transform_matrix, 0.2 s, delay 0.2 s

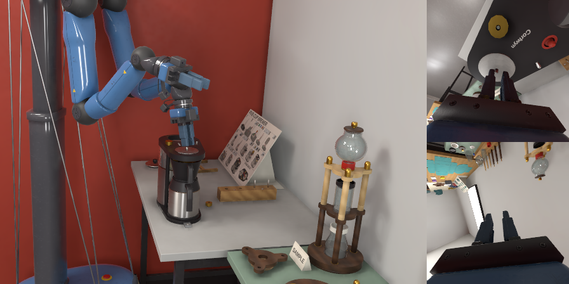R 509 -464 545, 85 -49 -21, 50 87 0, 23. L 453 -177 286, 20 -19 -96, 68 73 -1, 16. Base. Camera 602 -1868 781, -3 96 -28, 100 5 7
right matrix: -0.179 0.498 0.848 0.509 0.102 0.867 -0.487 -0.464 -0.978 -0.001 -0.206 0.545; gripper: 0.023
left matrix: -0.708 0.679 0.196 0.453 0.651 0.735 -0.191 -0.177 -0.274 -0.008 -0.962 0.286; gripper: 0.016
base: 0.000 0.000 0.000

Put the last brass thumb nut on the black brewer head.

right matrix: -0.181 0.497 0.848 0.509 0.102 0.867 -0.487 -0.463 -0.978 -0.002 -0.208 0.546
left matrix: -0.580 0.786 0.214 0.474 0.720 0.618 -0.315 -0.143 -0.380 -0.028 -0.925 0.336; gripper: 0.036
